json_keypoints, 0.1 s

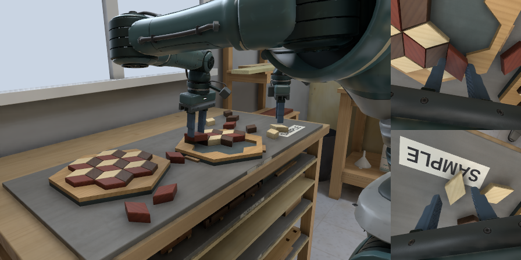R 457 -268 63, -1 0 -100, -67 74 0, 51. L 502 76 69, 11 2 -99, -19 98 0, 35. Base. Camera -160 575 314, 77 -58 -28, -61 -80 -2
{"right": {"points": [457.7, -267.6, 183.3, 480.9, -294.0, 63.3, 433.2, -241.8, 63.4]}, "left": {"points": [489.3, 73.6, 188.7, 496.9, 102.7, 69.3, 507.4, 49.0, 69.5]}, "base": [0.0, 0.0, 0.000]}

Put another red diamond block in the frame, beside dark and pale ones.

{"right": {"points": [457.4, -267.7, 167.1, 480.5, -294.2, 47.1, 433.3, -241.6, 47.2]}, "left": {"points": [489.3, 73.2, 181.2, 500.3, 85.2, 61.9, 504.1, 65.5, 61.9]}}
